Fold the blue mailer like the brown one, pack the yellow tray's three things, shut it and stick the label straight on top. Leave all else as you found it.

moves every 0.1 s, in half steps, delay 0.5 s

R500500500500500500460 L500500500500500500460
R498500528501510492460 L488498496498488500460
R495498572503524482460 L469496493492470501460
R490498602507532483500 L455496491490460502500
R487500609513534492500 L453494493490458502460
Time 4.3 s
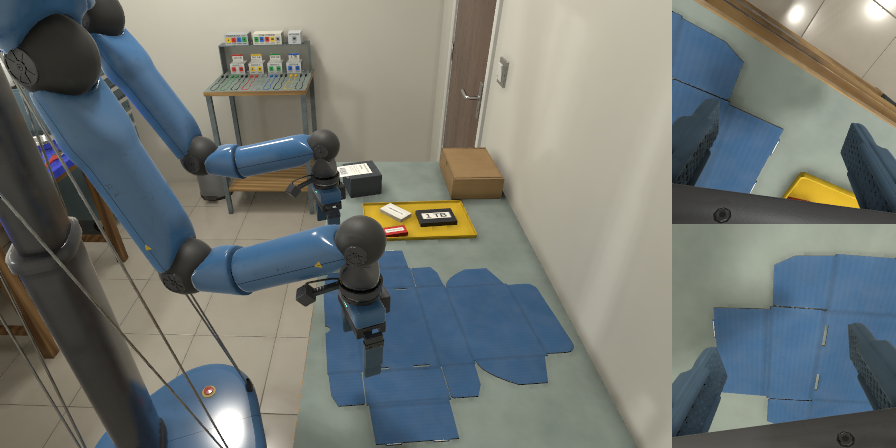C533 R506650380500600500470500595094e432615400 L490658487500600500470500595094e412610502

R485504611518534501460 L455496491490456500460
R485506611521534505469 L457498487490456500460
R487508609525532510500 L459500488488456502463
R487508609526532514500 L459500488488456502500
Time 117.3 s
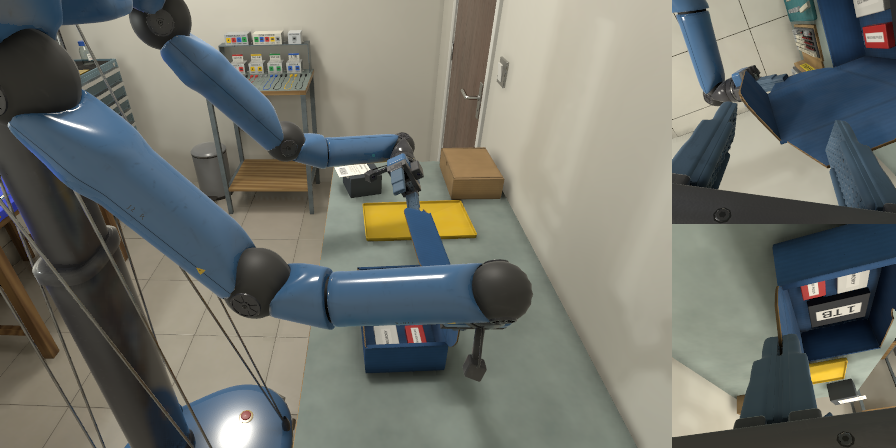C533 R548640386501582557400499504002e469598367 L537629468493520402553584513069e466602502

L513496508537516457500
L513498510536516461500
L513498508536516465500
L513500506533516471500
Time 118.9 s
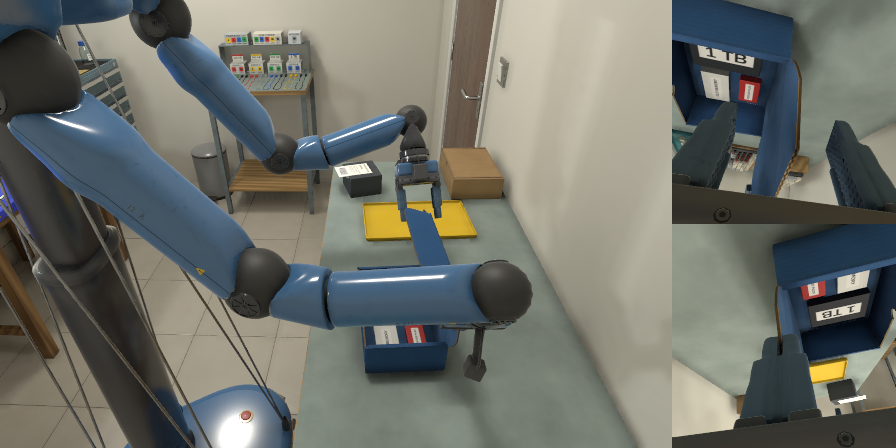C533 R548640386501582557400499504002e469598367 L546640466507582443600498508069e463605491

hold
L500498500500500500460
L498500500500500500460
L498500500500500500463
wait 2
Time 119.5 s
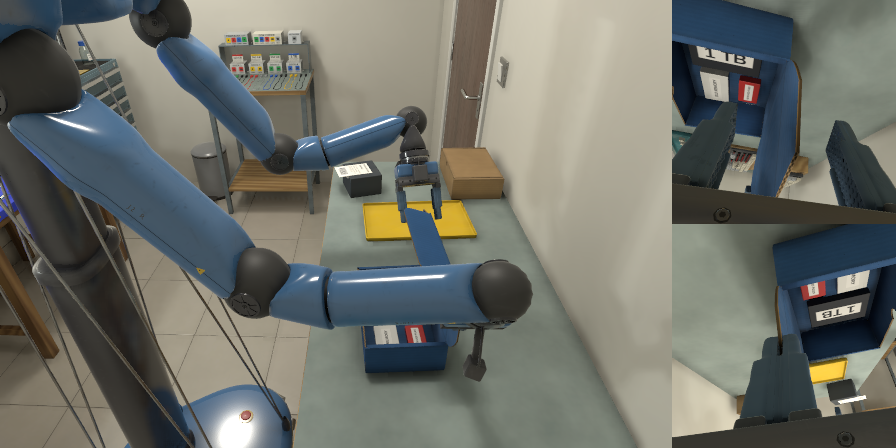C533 R548640386501582557400499504002e469598367 L546640466507582443600498509065e463605491

hold
hold
hold
hold
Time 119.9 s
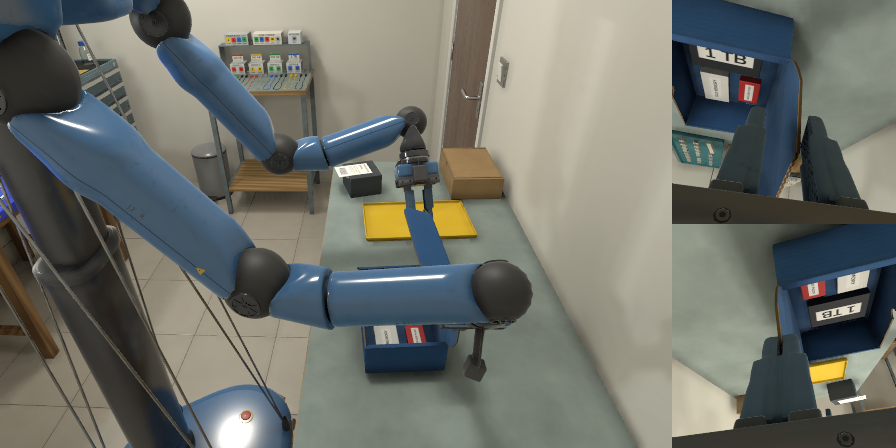C533 R548640386501582557400499504002e469598367 L546640466507582443600498509027e463606491

hold
R486500502500522498500 L490500496499478496500
R473500504501544494500 L479502491497456491500
R463502506504552490500 L472502488496448489500
R462502508504552490500 L470504487495448491500
R470500512503552494500 L476502486495448493500
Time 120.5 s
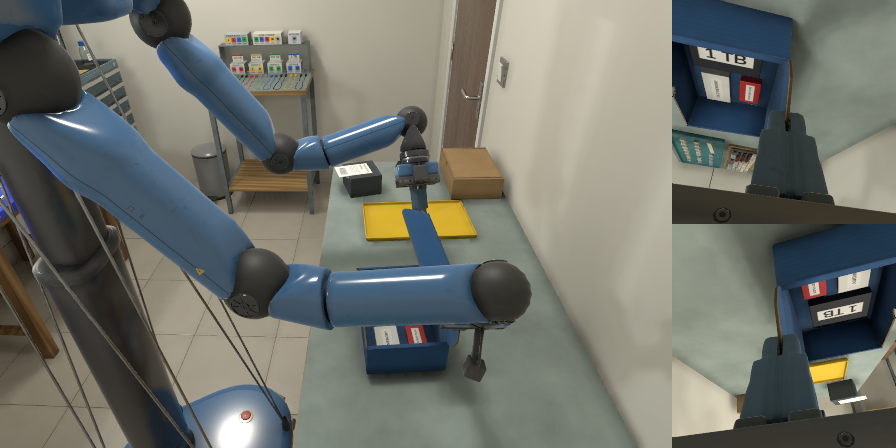C533 R548640386502582557400500504002e469598367 L546640466506582443600498509002e464605491

R477502515503552496500 L482502485494448497500
R481502515504552499500 L484502483494448499500
R483502518504550499500 L484502483494450499500
R485502520504550499500 L485502481494450497500
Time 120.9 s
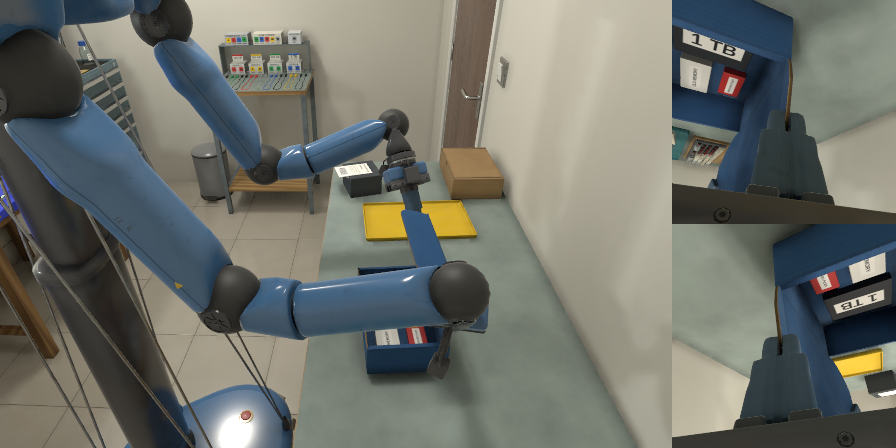C533 R544640386521581555405504530002e454608369 L542640465524581446594494534002e451612489

R485502520504552499500 L485502479494448497500
R485502520505552497500 L485502479492450497500
R486502522505550497500 L487504480492450497500
R488504522507550497500 L489504478493450495500
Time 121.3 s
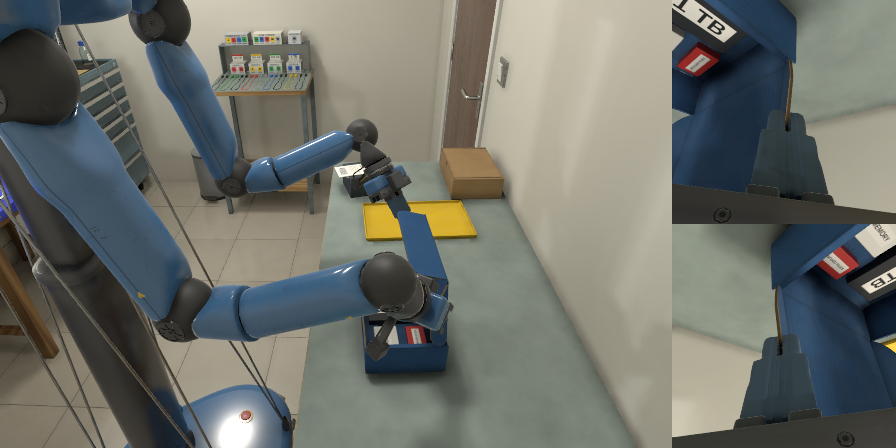C533 R538641388544579543425506565002e436616374 L538641462546578458573493568002e434618486

R488506522507550495500 L489506478493452493500
R487510520508548489500 L485510479492454487500
R483514518507542481500 L480516483491460478500
R476520510504524472500 L475524490493478469500
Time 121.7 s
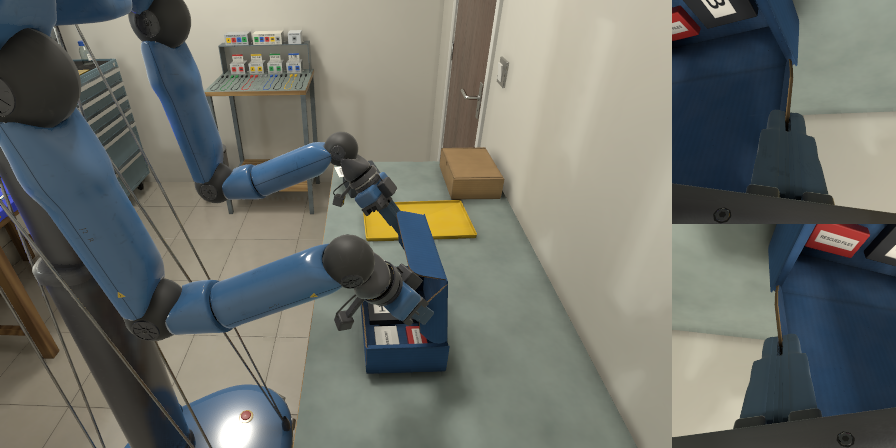C533 R535641392560576525456505590002e423619378 L534641458561576476541496591002e423620484

R469526503502508464500 L470530497498494461500
R468532499500502460500 L469534501500500460500
R472532498500500460500 L471534502500500460500
R480526499499500467500 L479530503499500467500
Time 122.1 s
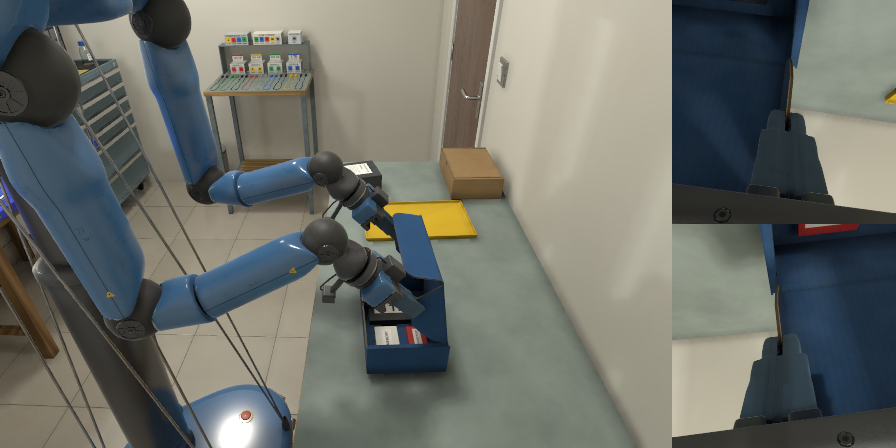C533 R532642396570571504494501600002e415620379 L532642454571570498504499600002e418620484

R488520500500502476500 L486526502498500475500
R492518501499502478500 L490524502499498480500
R492520499499500480500 L490524502501498480500
R492518499501500480500 L490522500501498482500
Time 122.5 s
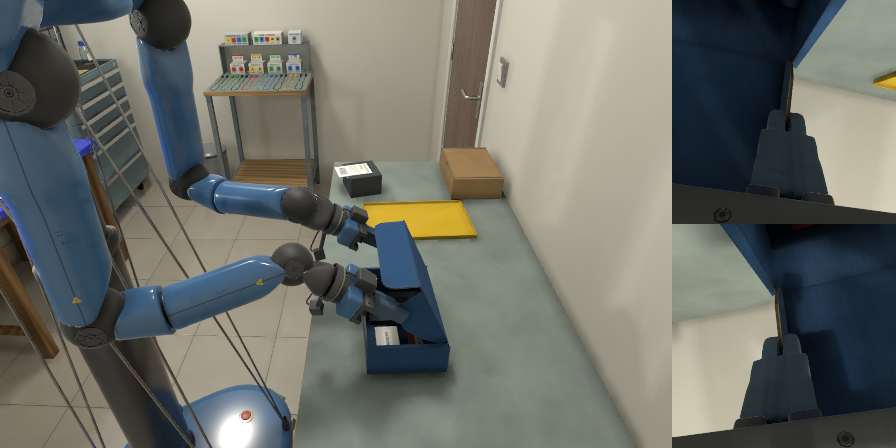C533 R526648397587549497505498600002e399620375 L526648452588548504495502600002e406620490

R492518499501502482500 L492522501501498482500
R494516501501500482500 L491522503501500482500
R494518501499500482500 L493522503501500482500
R494512501500500486500 L494516501500498486500
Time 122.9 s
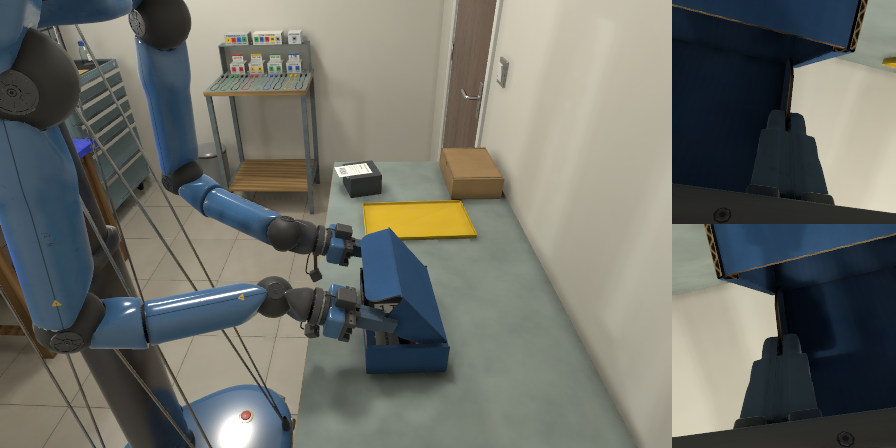C533 R523653397596529497504497600002e393619372 L523653452596527503495504600002e402619494

R498504502
L500504502500500500500
L500502502
hold
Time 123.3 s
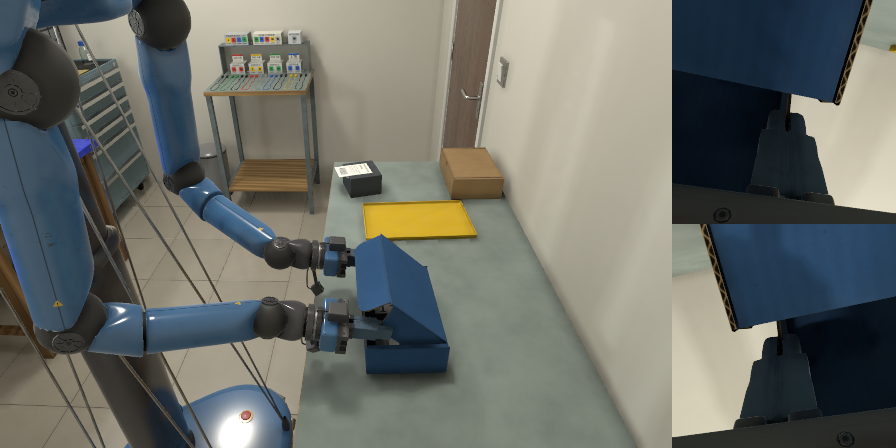C533 R521657397599514497503496600002e394619372 L521657452599512503496504600002e403619493

L500500500500500500500
hold
hold
hold
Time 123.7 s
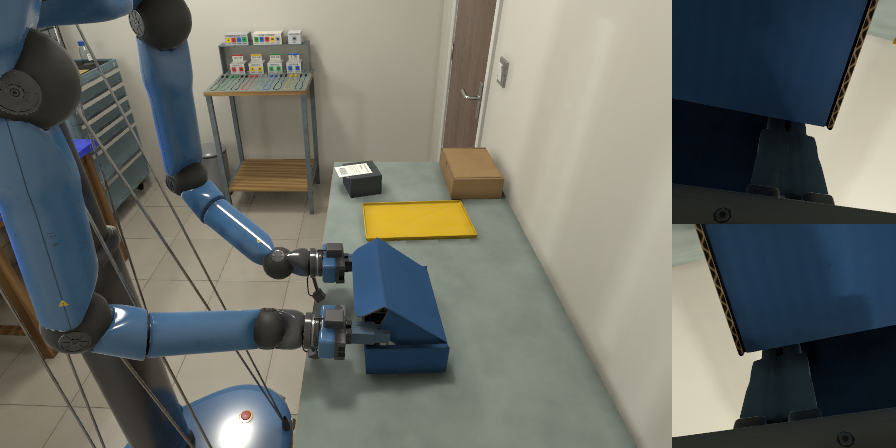C533 R520659398600507497503496600002e396619372 L521659452600506503496505600002e404620493

hold
L500500500500500500518
hold
hold
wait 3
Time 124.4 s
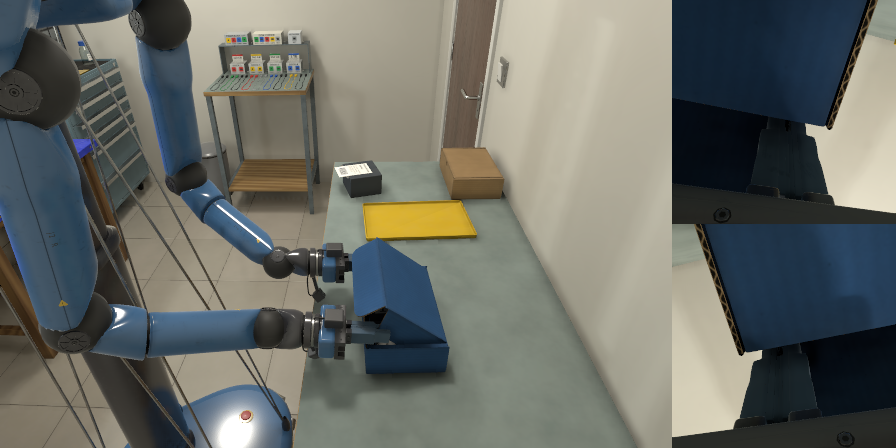C533 R520659398600508497503496600002e396619372 L521659452600506503497505600002e404620493

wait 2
L484496510503502507500
L452488523507508521500
L443484530506514527500
L468480523501512520500
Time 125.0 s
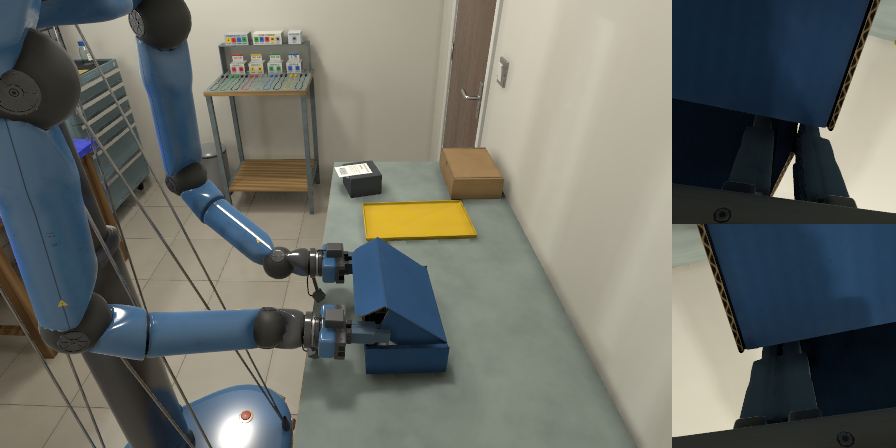C533 R520659397600508497503496600002e395619372 L521659452600506503497505600020e404620493

L495482519500508514500
L508482515500506514500
L508484515498506514500
L506484515498508512500
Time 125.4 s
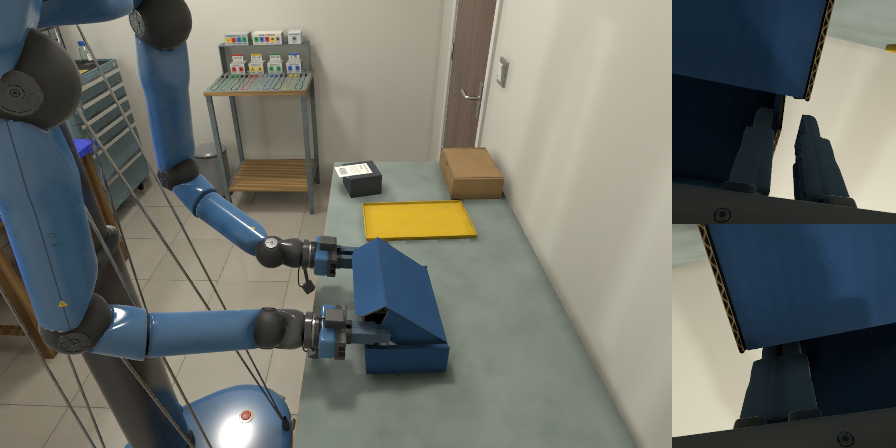C533 R520659397600508497503496600002e395619372 L514658455599516499500502600020e398618497

L503482517498508512500
L506478515498506514500
L513472506498506516500
L516470498496508516500
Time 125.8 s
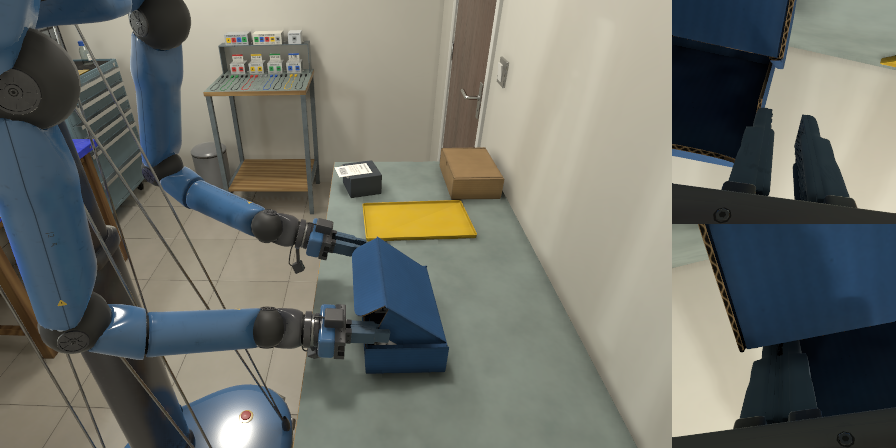C533 R520659398600508497503496600002e395619372 L513653459596528493507503600020e388616499

L517470497495510517500
L517468497495510517500
L522466487495512521500
L537462467491516533500
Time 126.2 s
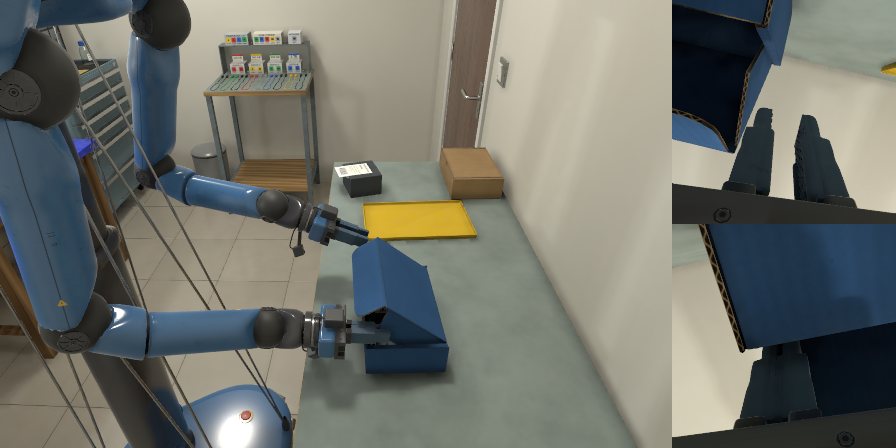C533 R520659398600508497503496600002e395619372 L514649463592537487511506599020e385615496

L547470445490518541500
L550494425488516537500
L546520414489512533500
L540530413491510531500
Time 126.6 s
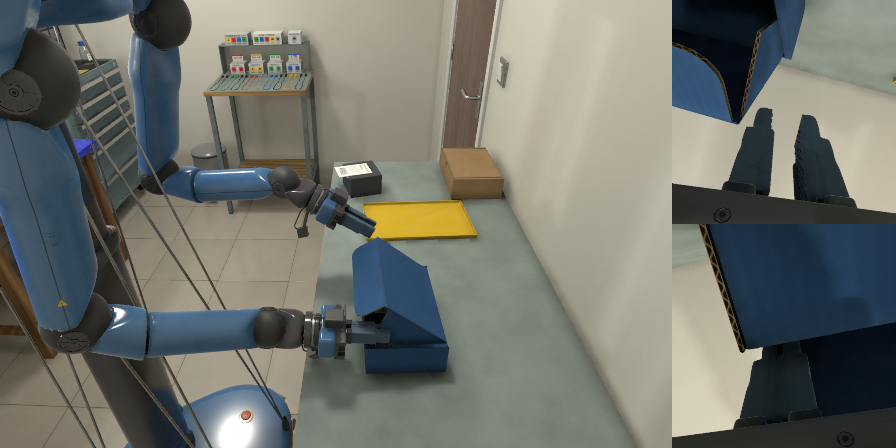C533 R520659398600508497503496600002e395619372 L518642462585548479517511598020e389617491

L525530429492510525500
L502530462
R500498500500500498500 L486526488497502504500
L486514500
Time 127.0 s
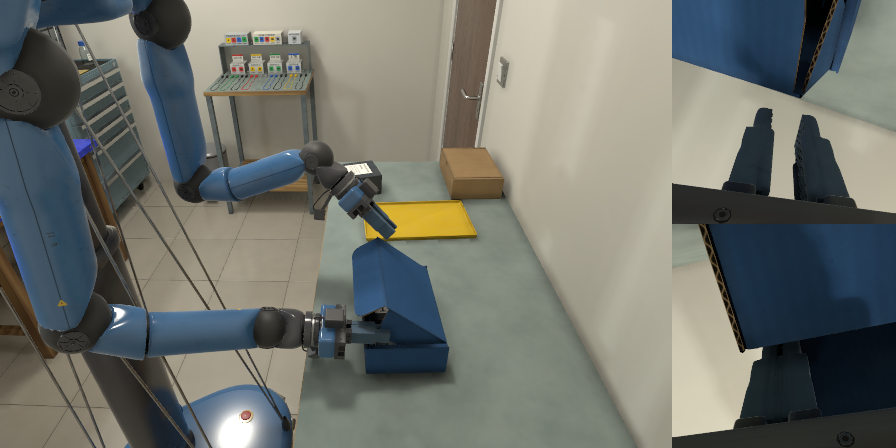C533 R520659398600508497503496600002e395619372 L528638449566566465524525594020e411620486

hold
hold
hold
R500498500500500498518 L500502500
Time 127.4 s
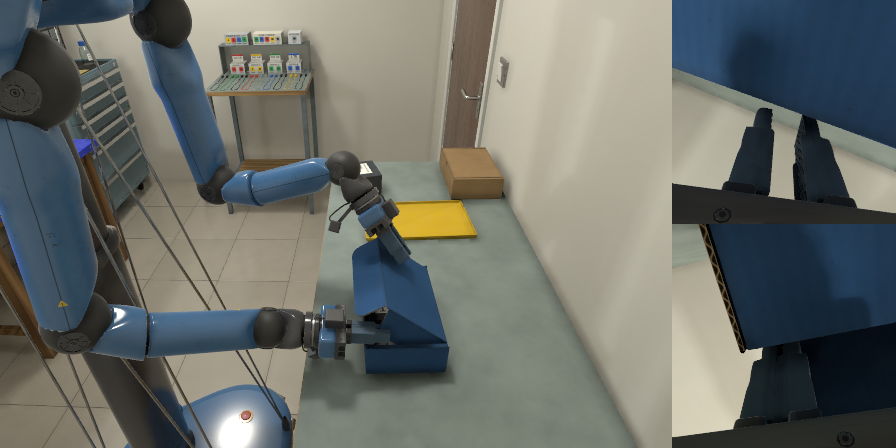C533 R520659398600508497503496600002e395619372 L532645436554573459525533591020e426620482

hold
hold
hold
hold
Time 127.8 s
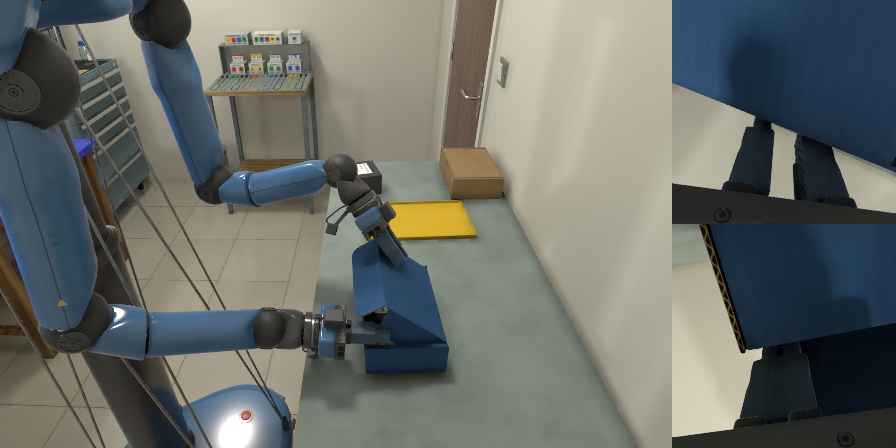C533 R520659398600508497503496600002e395619372 L531646436554573458525533591020e424620483

hold
hold
hold
R484500502500500502500
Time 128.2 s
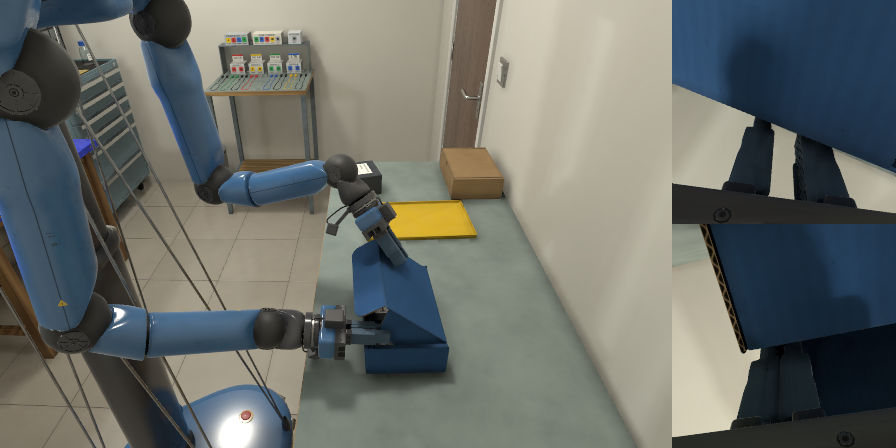C533 R520659397600508497503496600012e395619372 L531646436554573458525533591020e424620483

R443498501497498506500
R413492503495496509500
R408480508496496510500
R424466521496498510500
R454446537498500512500
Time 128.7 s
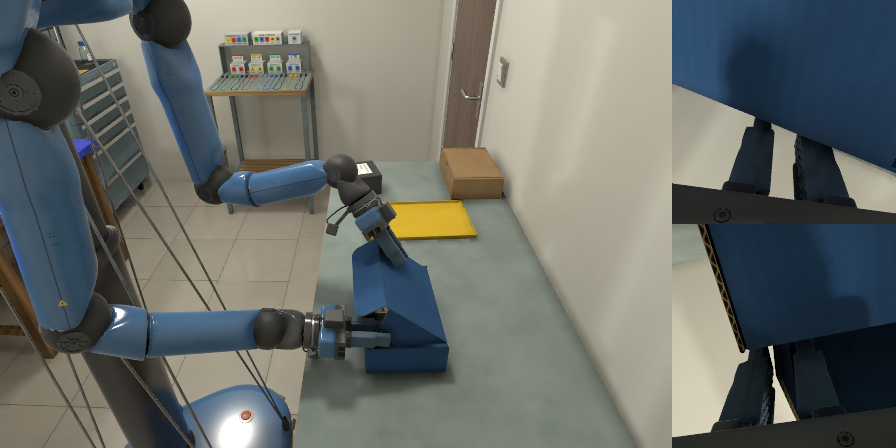C533 R520659398600507497503496600020e395619372 L531646436554573458525533591020e424620483

R484436552500500514500
R509440562500500516500
R526456565500500516500
R545476562500500514500
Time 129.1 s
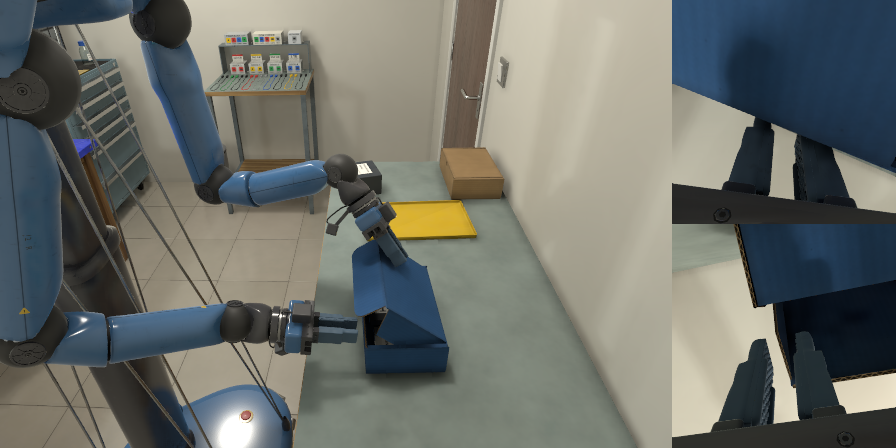C533 R502656399599514499501499600020e384615363 L531646436554573458525533591020e424620483

R549496550500498510500
R535512526
R519522505 L498500502
R510524498500500500500
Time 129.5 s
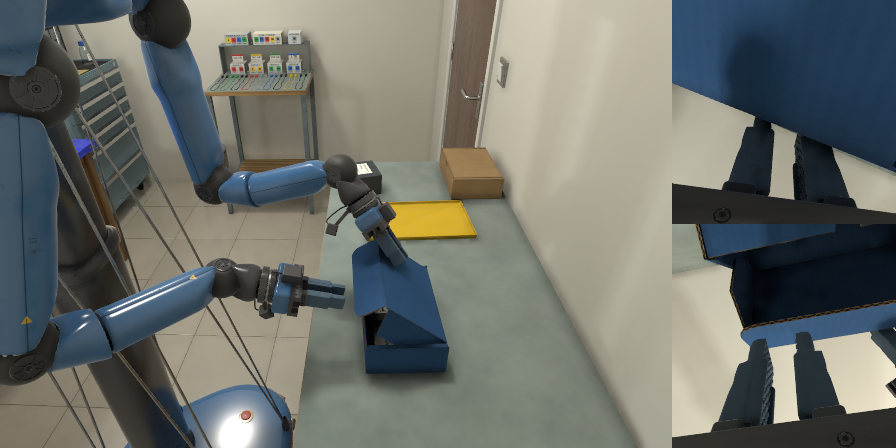C533 R500644410597525499501500600020e386614355 L531646436554573458525533591020e424620483

R509524497 L496504499
R510526500 L496504499
R510530500 L496506499
R510538500 L496506501
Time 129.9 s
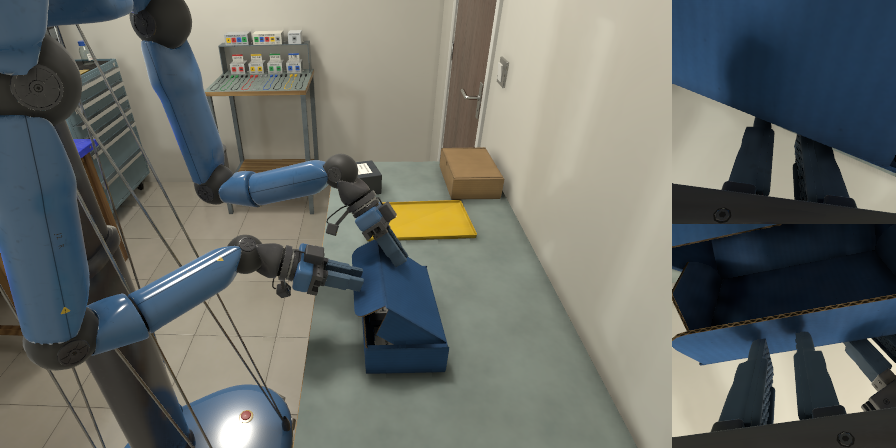C533 R508644419595531500500500600020e395618364 L531646436554573458525533591020e424620483

R508546499 L494508501
R506544501 L494510499
R504534501 L492512499
R502522500 L492512501
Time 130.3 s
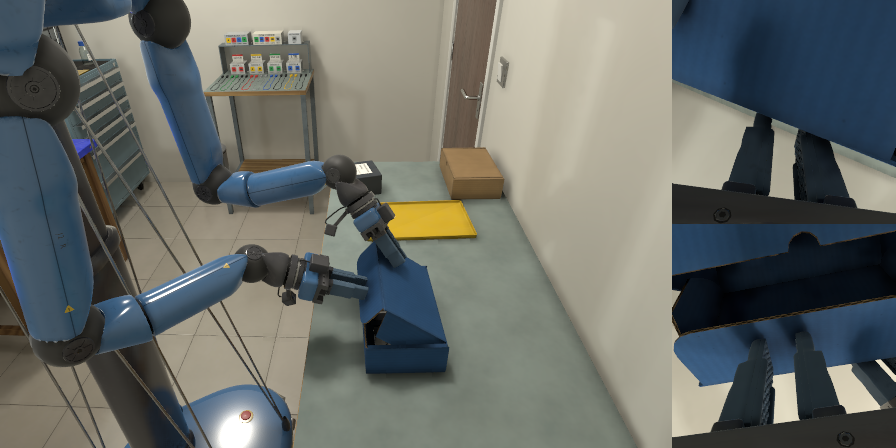C533 R511649419595531500500500600020e396619366 L530647436554573458525533591020e423620483

R502512500 L492512501
R500506500 L494514501
R496502499 L494514501
R494502501 L494516501
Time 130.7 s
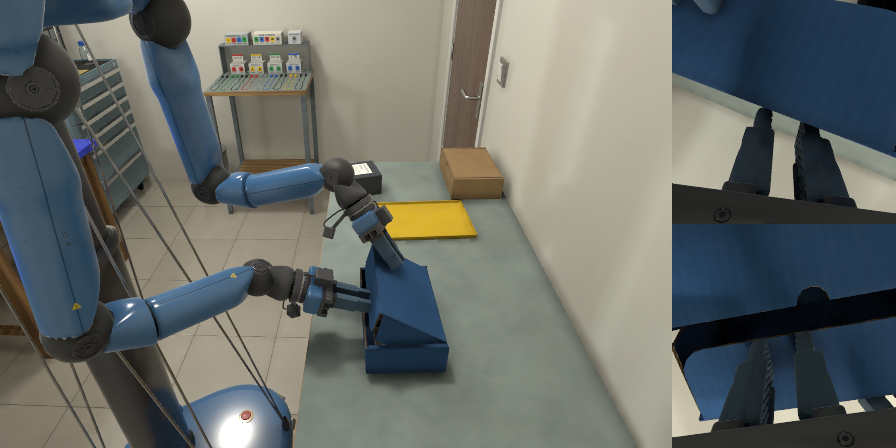C533 R512659419595531500500500600020e398619368 L529649436554573458525533591020e422620483

R496500501 L494514499
R498500500 L496508499
hold
hold
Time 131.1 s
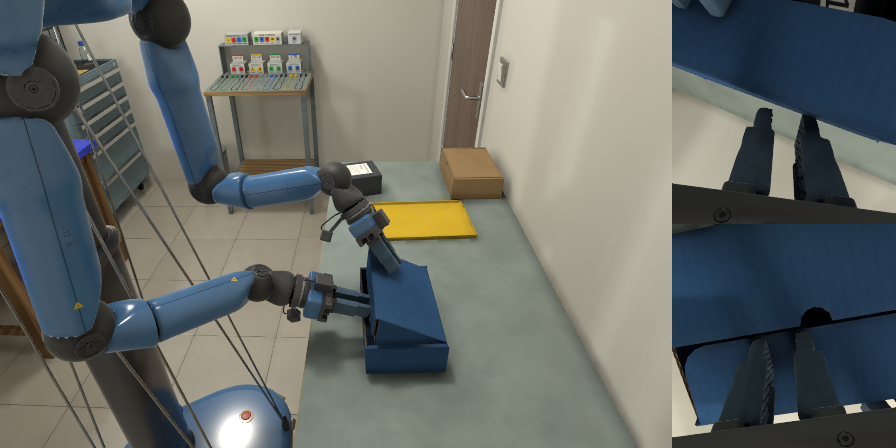C533 R512661419595531500500500600020e399619368 L528651437554573458525533591020e420620484

R488492500
R472486500 L500504500
R472488500 L494514499
R480492501 L490524500
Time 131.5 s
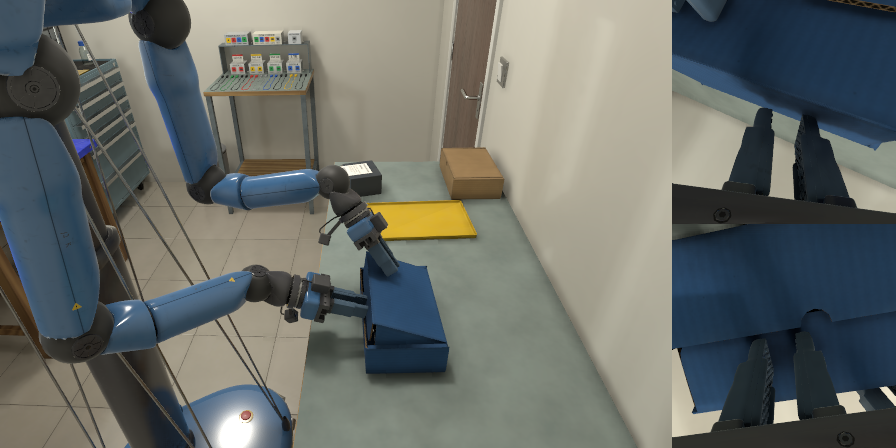C533 R510662419595531500500500600020e398619368 L527653436554573458525533591020e419620484

R482492499 L490528500
R482492501 L492528501
R484494502 L494528499
R484494500 L496526499
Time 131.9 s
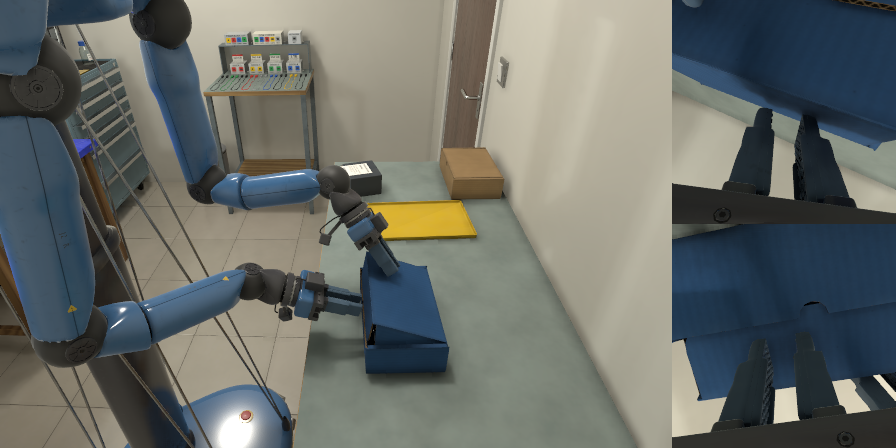C533 R507660419595531500500500600020e397619365 L527653436554573458525533591020e419620484

R484494500 L496520499
R486494500 L498514500
R492496501
L498504500
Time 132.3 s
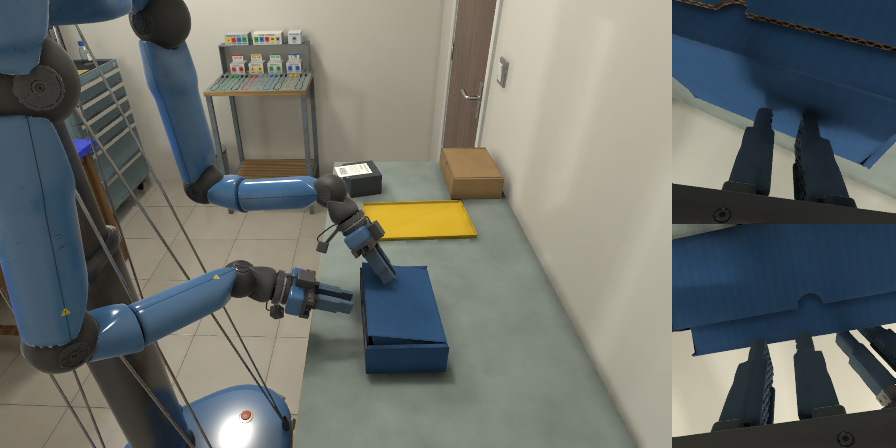C533 R502658419595531500500500600020e395618362 L525659436554573458525533591020e417620485

hold
hold
hold
hold
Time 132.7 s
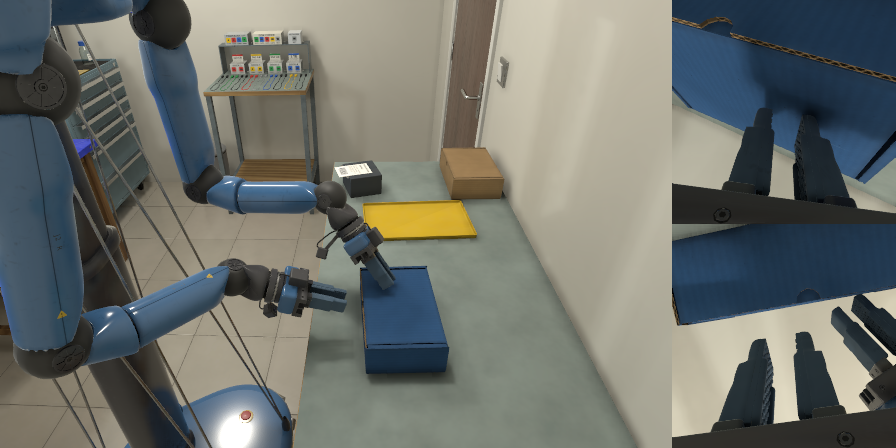C533 R499657419595531500500500600020e395617360 L525662436554573458525533591020e417620485

R502500500
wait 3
R523490483521512495516 L498478500
R548482467542524490500 L498454502
R555482460548530489500 L500444510502498498500
R553482458548530489500 L501452522505496495500
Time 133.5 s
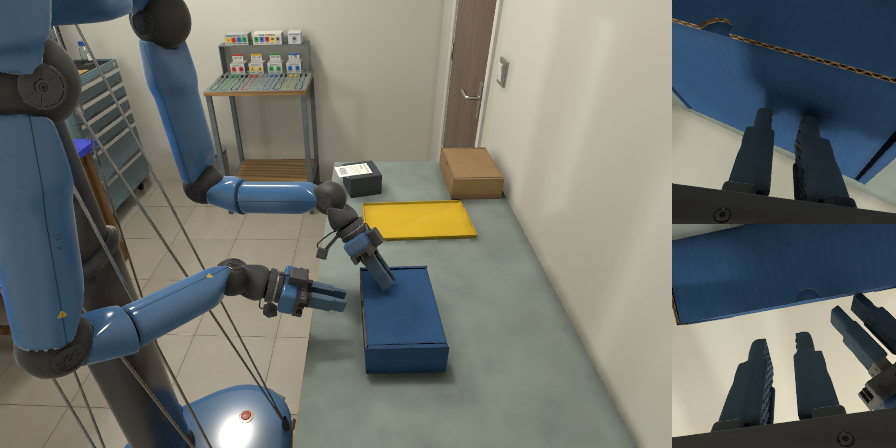C533 R499657419595531500500500600020e395617359 L525662436554573458525533591020e417620485

R553480458548528489500 L500466536507492491500
R553482458548528489500 L500478551510490487500
R551482459548530489500 L499484557510488487500
R551484459548530489500 L499488559512488486500
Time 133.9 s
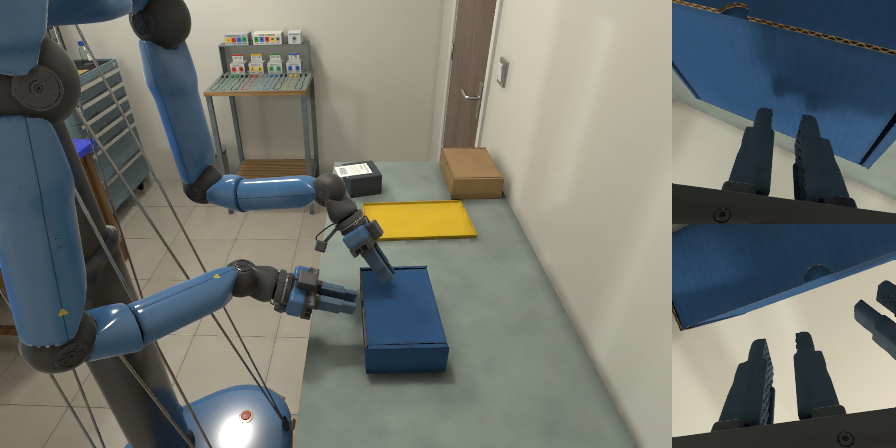C533 R506655414596528494512480597020e395618362 L524656437554573459525533591020e417620485

R551484459548528489500 L499490561512488486500
R551484459546528489500 L499488559512488486500
R551484459546530489500 L499488559512488486500
R551484459548530489500 L499490559512490488500
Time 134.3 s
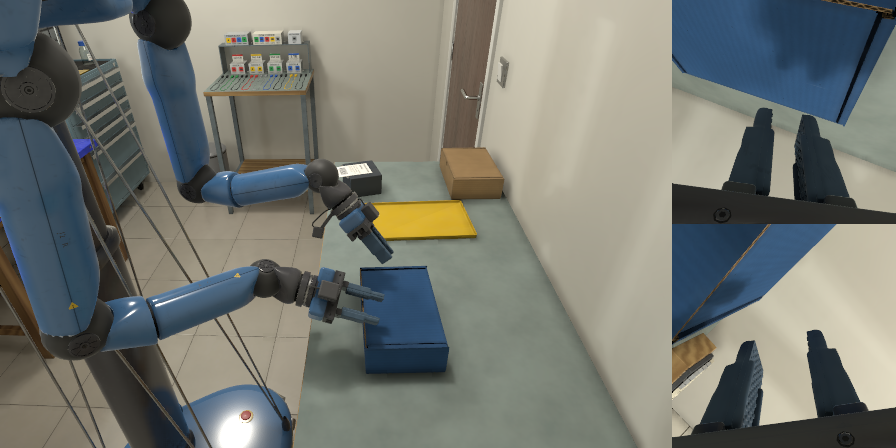C533 R518651405595524483528445578036e398619369 L524649446562571467521525594020e413620486

R551486459548528489500 L499488559512490486500
R551486459548528489500 L499488559512488486500
R551484459548528489500 L499488559510488485500
R546486463544526491500 L498488554510488487500
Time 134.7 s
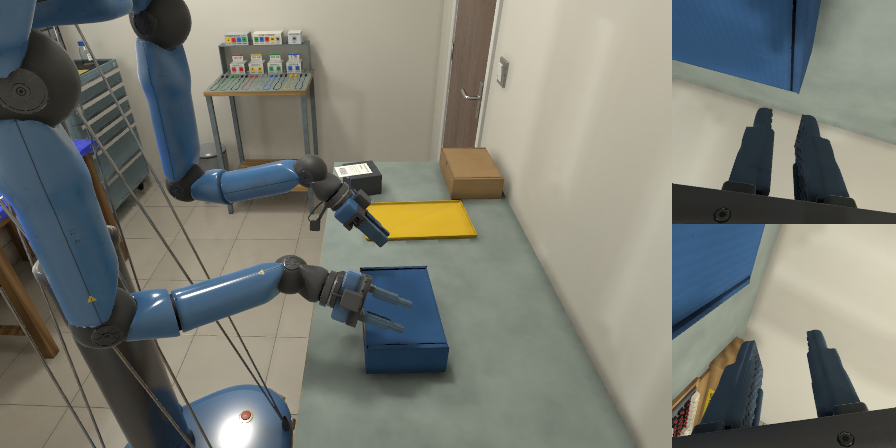C533 R530647396592525471536419546036e404620375 L524647459571567479515515598020e406620488

R528492478527516494500 L499494534507492493500
R509498493 L500498512
hold
hold
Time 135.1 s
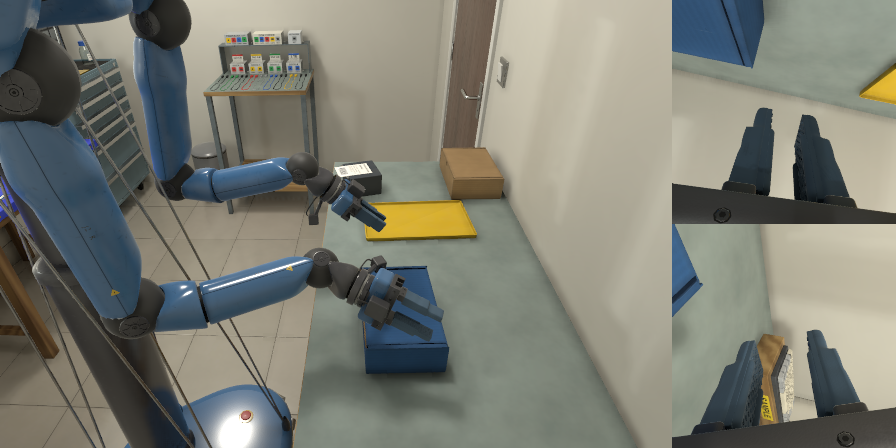C533 R541644387587531462535406504036e414620380 L524644472579560491508505600020e399619488

hold
hold
hold
L502502500
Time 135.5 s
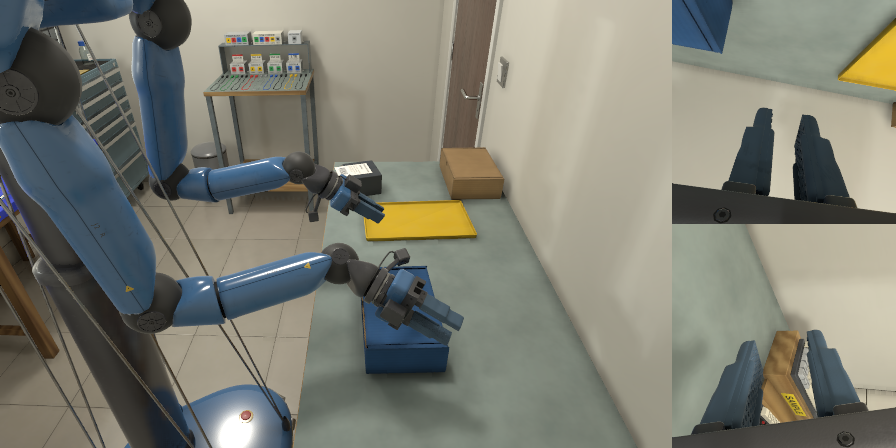C533 R547643383584534459531406485036e421620382 L523643478582557497503500600020e396619487

hold
hold
hold
B500501501
B499505504
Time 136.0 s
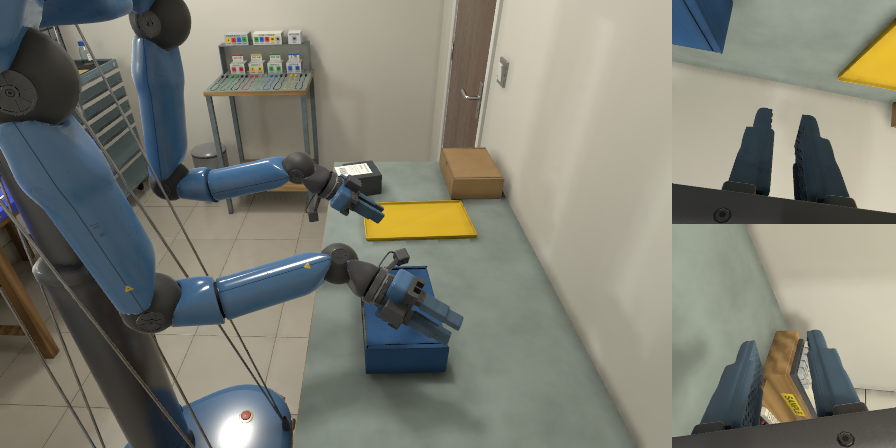C533 R546643383584534459531406485036e421620382 L523643478582557497503500600020e396619487

B497510509
B496516514
B495522519
B493527524
B491531528
B490534531
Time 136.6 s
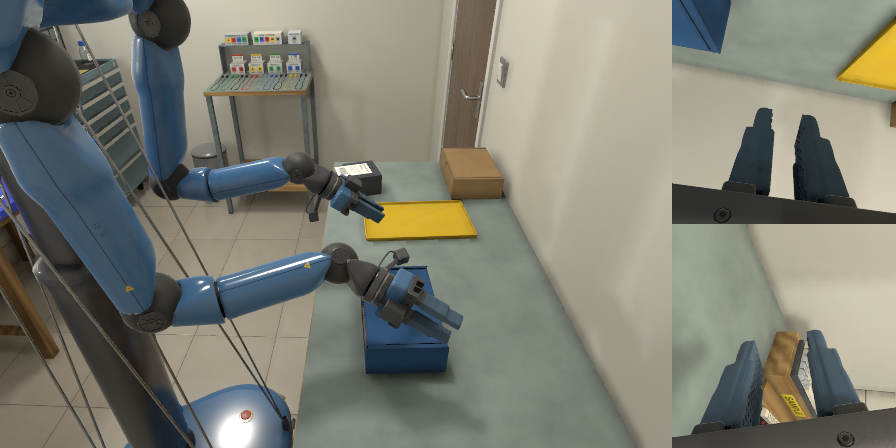C533 R547643384585534459531406485036e421620383 L523643479582557498503500600020e396619488

B490538534
B489541537
B487545540
B486547543
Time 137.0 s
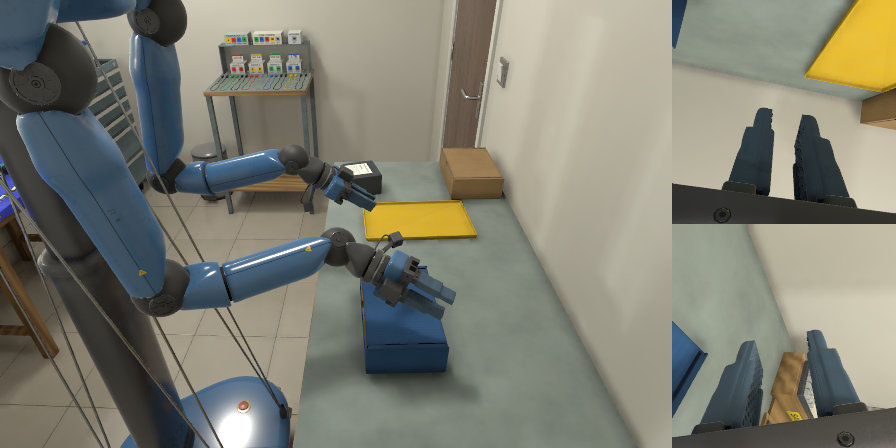C533 R547643402587534464532406487036e422620393 L518643495582557502497500600020e391619497

B486549545
B486550546
B485551546
B485551546
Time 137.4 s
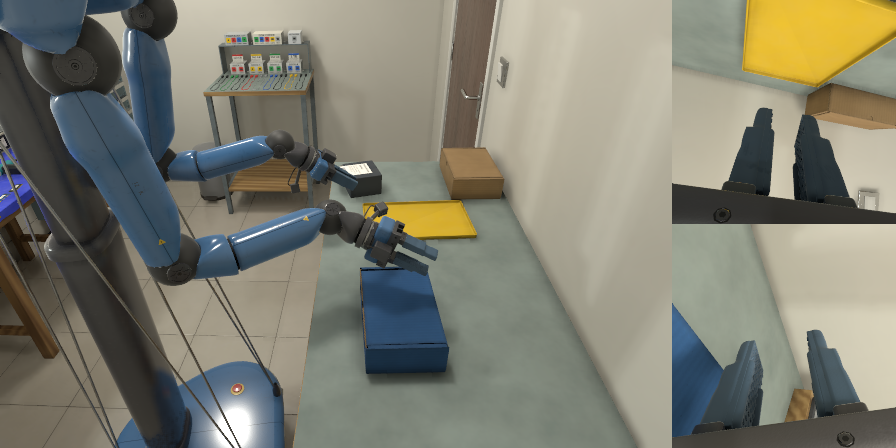C533 R545643435590534473533406491036e422620413 L507643525581557511487500599020e380619514

B486551546
B486550545
B486548544
B487546542
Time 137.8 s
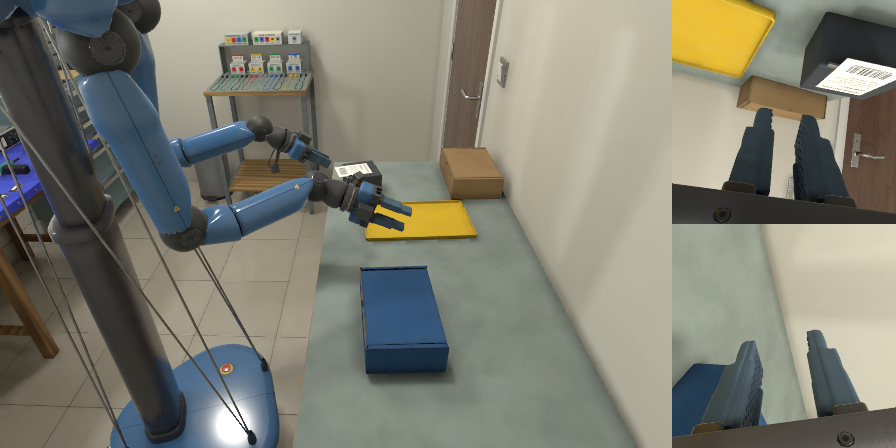C533 R537643478593534486534406495036e418620439 L487644562579557522473500596020e363619533

B488544540
B489541537
B489537534
B491533530
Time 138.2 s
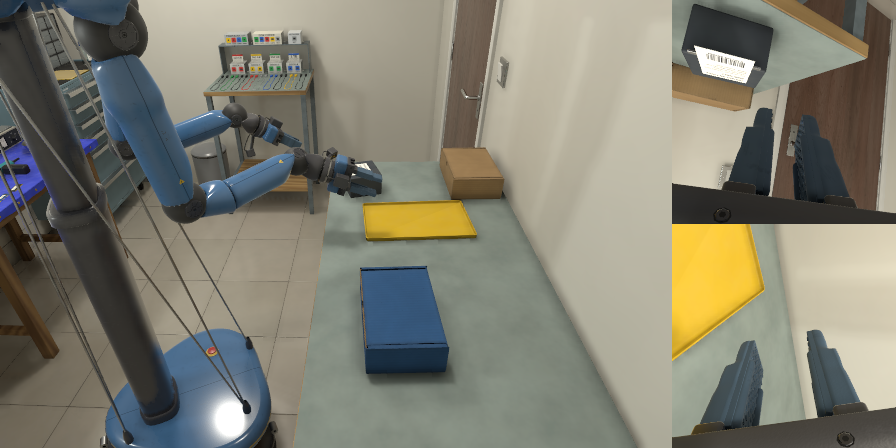C533 R523643520594534499534406500036e410620466 L461643597575557532460500592020e343619550

B492529526
B494525522
B495520518
B497514513
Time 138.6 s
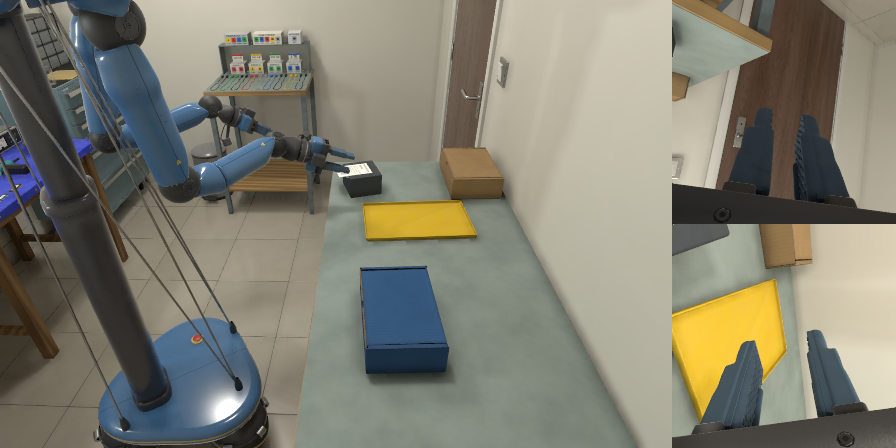C533 R506643556593534511534406504036e401620487 L435643624571557542449501586020e323619563

B498509508
B499504504
hold
hold
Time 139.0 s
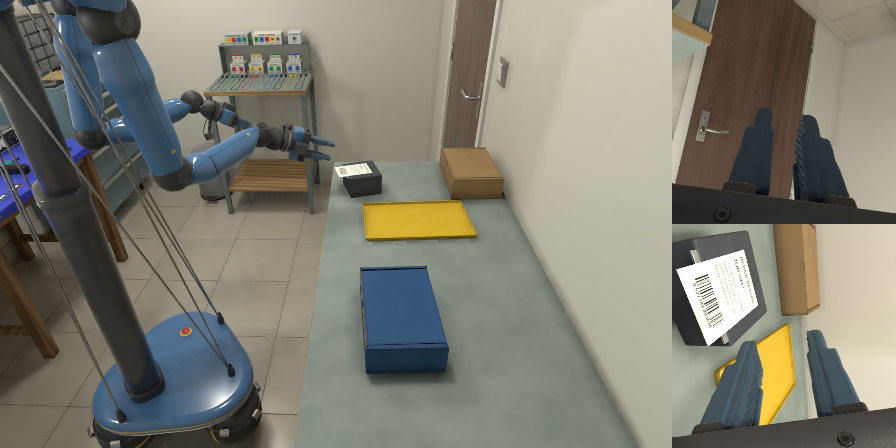C533 R492643578592534518533406507036e393620501 L416643640567557547442501582020e309619570

hold
hold
R498498502
hold
